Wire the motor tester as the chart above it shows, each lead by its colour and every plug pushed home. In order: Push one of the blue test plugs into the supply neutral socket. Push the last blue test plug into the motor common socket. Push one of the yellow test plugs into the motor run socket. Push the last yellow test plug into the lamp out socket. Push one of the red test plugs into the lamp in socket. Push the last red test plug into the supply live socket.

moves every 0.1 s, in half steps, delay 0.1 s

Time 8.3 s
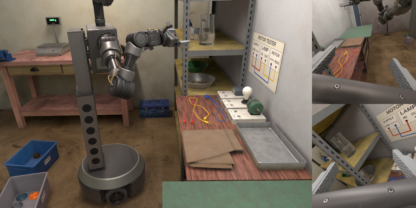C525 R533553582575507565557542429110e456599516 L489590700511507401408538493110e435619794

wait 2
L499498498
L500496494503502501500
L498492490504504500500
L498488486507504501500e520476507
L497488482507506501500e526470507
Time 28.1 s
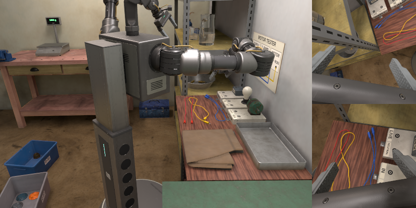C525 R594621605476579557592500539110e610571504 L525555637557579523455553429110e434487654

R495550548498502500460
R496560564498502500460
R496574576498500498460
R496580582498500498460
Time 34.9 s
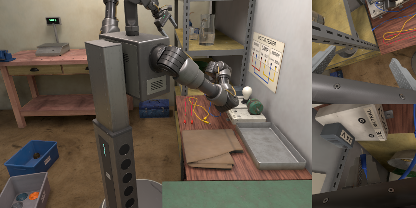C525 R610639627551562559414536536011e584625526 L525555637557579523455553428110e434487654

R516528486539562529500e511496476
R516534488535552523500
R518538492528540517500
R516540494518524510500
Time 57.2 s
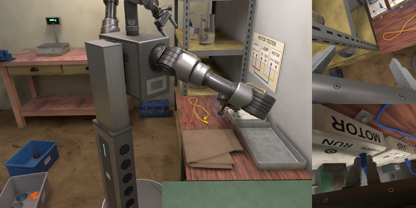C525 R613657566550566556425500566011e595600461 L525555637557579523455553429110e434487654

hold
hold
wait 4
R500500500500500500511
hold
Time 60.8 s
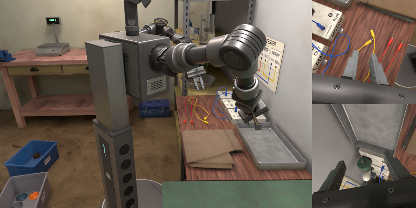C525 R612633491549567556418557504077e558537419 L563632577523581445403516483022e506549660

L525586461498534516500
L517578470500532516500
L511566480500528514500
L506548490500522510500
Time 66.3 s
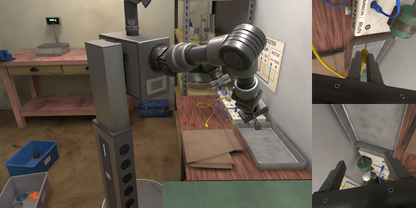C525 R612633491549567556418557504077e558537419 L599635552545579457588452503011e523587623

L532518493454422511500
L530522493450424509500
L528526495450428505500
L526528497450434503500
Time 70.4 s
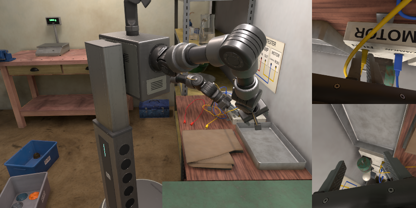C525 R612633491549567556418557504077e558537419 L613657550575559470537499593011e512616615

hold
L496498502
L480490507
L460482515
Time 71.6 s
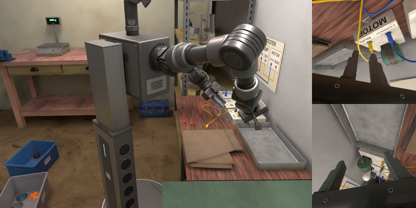C525 R612633491549567556418557504077e558537419 L591644555565569468571461558022e514604632

L462478501552576487500
L464480497548580485500
L466486497546582483500
L470488495543582481500e512436508
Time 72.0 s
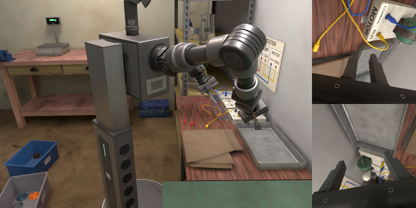C525 R612633491549567556418557504077e558537419 L583639555553577464582442497022e518590635

L472494495539582481500
L474496493535582479500
L474502491531582477500
L476506491529584475500
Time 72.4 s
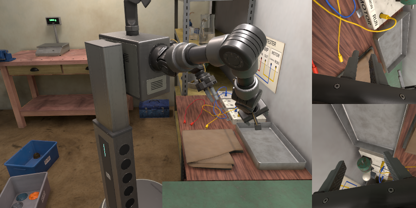C525 R612633491549567556418557504077e558537419 L577637554541581459554442439022e520578637

L478510491525586473500
L480512491523586473500
L480516491519586470500
L480520489517586470500
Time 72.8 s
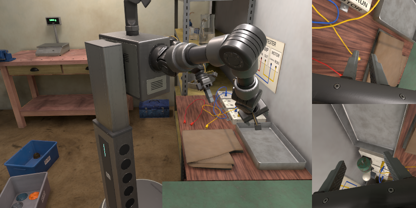C525 R612633491549567556418557504077e558537419 L573639552530583453497451413022e521573638

L484526490515586468500
L486528488513586468500
L486532488509588468500
L486534488505588468500
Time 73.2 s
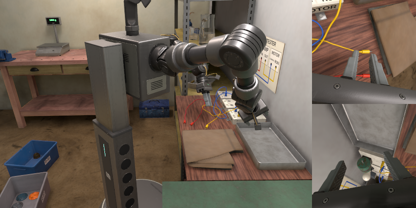C525 R612633491549567556418557504077e558537419 L570644550517583447438467429022e522571635

L490536488501584468500
L492534488499578470500
L494532490497568474500
L496528492497556478500
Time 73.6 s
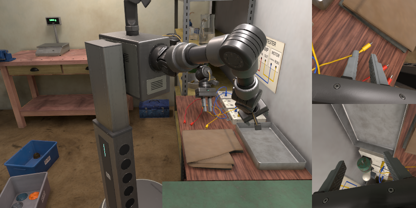C525 R612633491549567556418557504077e558537419 L567651547502582443404486477022e524570629

L496522494496542484500
L498514496498530488500
L498508498498516494500
hold
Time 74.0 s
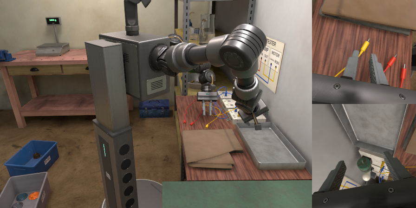C525 R612633491549567556418557504077e558537419 L567656546493581442400499509022e526570623

hold
hold
L496506486498496500507
L495512474496492500500
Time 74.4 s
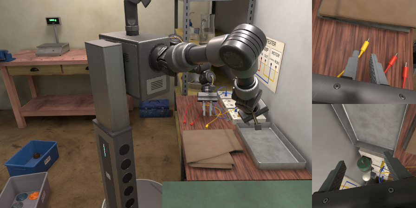C525 R612633491549567556418557504077e558537419 L567656546493581441401500512022e526571622

L493520464494488500500
L495526464492484500500
L495532472492486500500
L496534482494490500500
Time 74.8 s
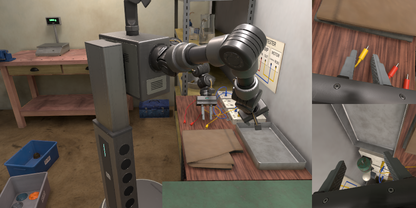C525 R612633491549567556418557504077e558537419 L566660539497578438400500504029e525577622

L498532492
L500528496
L498520498
L498514500
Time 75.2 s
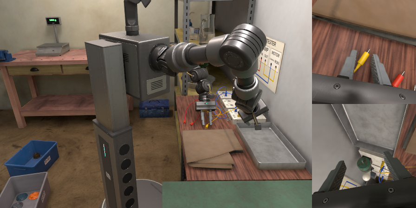C525 R612633491549567556418557504077e558537419 L565667537500577436400500500029e525583621

hold
hold
L500502500500500500471
hold
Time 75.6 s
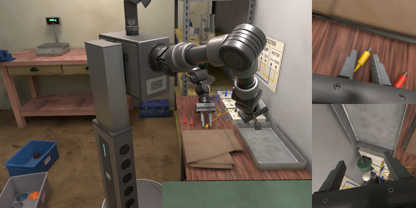C525 R612633491549567556418557504077e558537419 L565668537500577436400500500029e524584621

hold
hold
hold
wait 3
L502482502
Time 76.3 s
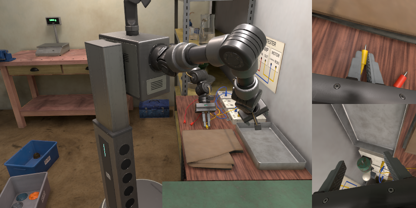C525 R612633491549567556418557504077e558537419 L565668537500577436400500500011e524584621

L504456504502496502500
L510428510504482508500
L516414518506466516500
L523412527505446526500
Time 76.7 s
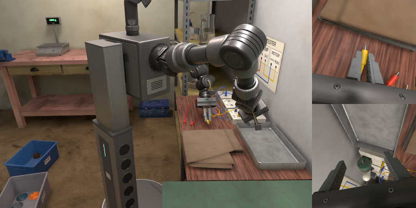C525 R612633491549567556418557504077e558537419 L567659538503578437400496491011e525579623

L529418531505430534500
L535428537505420538500
L539436539503418538500
L541444543499418536500
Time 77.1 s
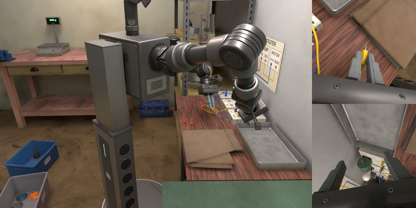C525 R612633491549567556418557504077e558537419 L573642545513582444420476445011e524570629

L543448543495418536500
L545454547493416536500
L547458549491416534500
L547466549487416530500
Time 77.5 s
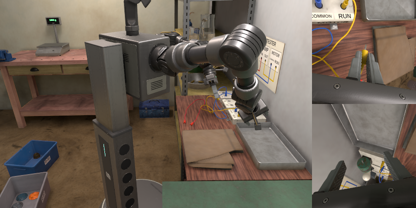C525 R612633491549567556418557504077e558537419 L582632554523585452471458414011e523566631

L547470549485414530500
L547478549481414528500
L547482549479414525500
L545488547477414523500
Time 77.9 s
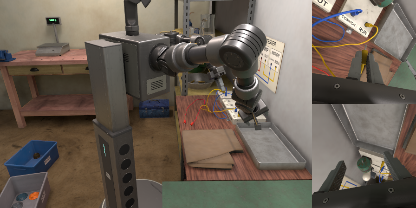C525 R612633491549567556418557504077e558537419 L592627564532585459533449421011e523566633

L543494545475414523500
L541500541471414519500
L539504541470414517500
L535510539468416515500
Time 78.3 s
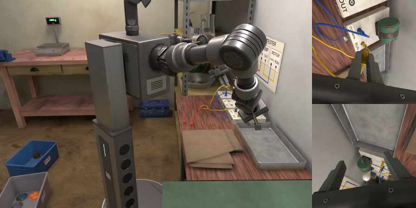C525 R612633491549567556418557504077e558537419 L600626573542584466578447466011e523570633

L533514537466416513500
L531518533462416509500
L529522531460414507500
L525526527458416503500
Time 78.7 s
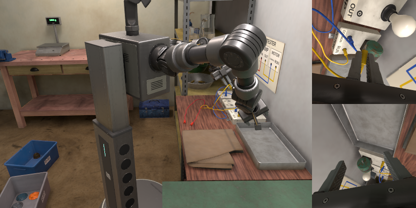C525 R612633491549567556418557504077e558537419 L607629580553580474584454529011e521578634

L521530523458418501500
L518534518456420497500
L514536516454420493500
L512536512454426489500e470580497
